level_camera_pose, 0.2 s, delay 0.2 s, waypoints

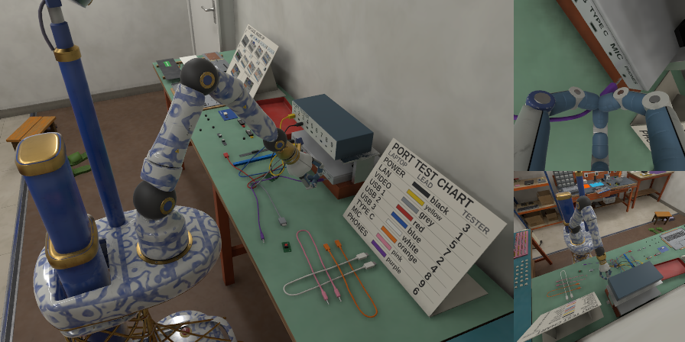R 176 855 1160, 56 80 23, 65 -25 -72, 0, tips 0 -8 133, 5 4 132, -8 6 134. Base. Camera 1722, -2 57 82, 100 3 0
R544714540556580523565475428000t500500500i500500500m500500500 B500500500

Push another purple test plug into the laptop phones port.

R545714540556579523565475428006t500516487i484490485m519487480
